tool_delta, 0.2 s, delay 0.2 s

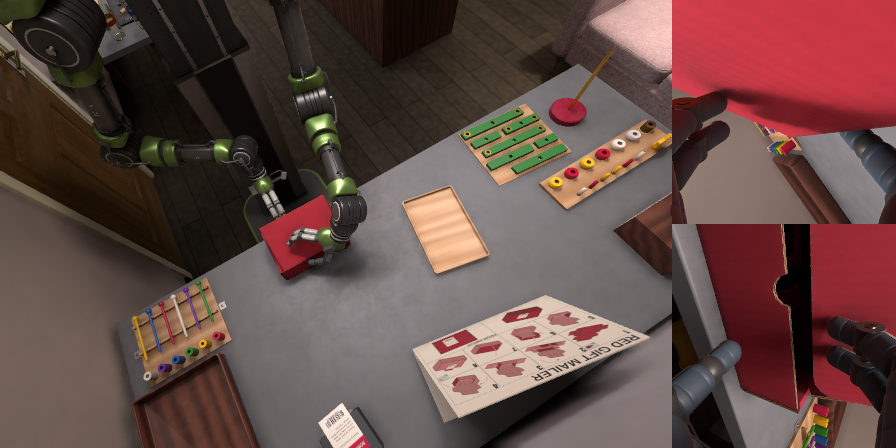R -290 953 467, 42 50 -76, 24 -87 -44, 62, tips 0 -40 145, 12 38 147, -12 38 147. L -209 934 338, -85 53 -6, 49 74 -46, 80, tips 0 49 146, 12 -48 147, -12 -47 147. Base. Camera 1813, -10 91 41, 99 11 0

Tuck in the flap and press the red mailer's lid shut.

R500483502501500500501t500500500i500500500m500500500 L508500507487507516501t500500500i500500500m500499500 B500500500
